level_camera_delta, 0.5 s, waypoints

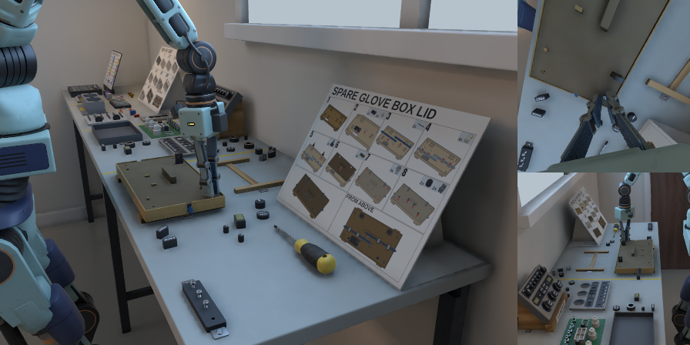R -113 364 949, 6 100 -3, 41 0 91, 13. Base. Camera 422, 0 33 94, 100 1 0

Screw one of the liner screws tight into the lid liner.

R501503500501501500495 B500500500
